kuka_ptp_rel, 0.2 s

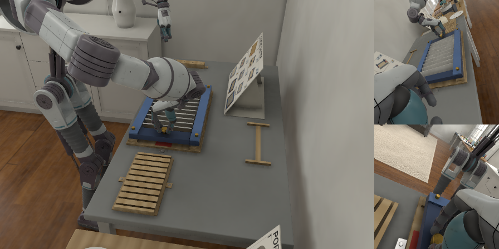R joints 96 45 -118 100 116 -76 -121, 485 -213 876, 0 -2 -100, -97 24 -1, 17, tips 21 39 153, 30 76 155, 6 77 154. L joints 110 108 -120 128 105 -50 -54, 345 433 992, 1 0 -100, -46 89 0, 11, tips 24 -36 133, 26 -81 135, 9 -54 92. Torso joints 556. Base. Camera 767 -1325 1736, -13 80 -59, 99 17 0

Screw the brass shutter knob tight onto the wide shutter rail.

R: PTP_REL {A1 -0.76, A2 5.50, A3 0.71, A4 2.21, A5 3.11, A6 11.41, A7 15.14}
R: GRIP(2.8)
L: PTP_REL {A1 -0.01, A2 -0.06, A3 -0.05, A4 -0.07, A5 0.04, A6 0.02, A7 -0.03}
L: GRIP(11.0)
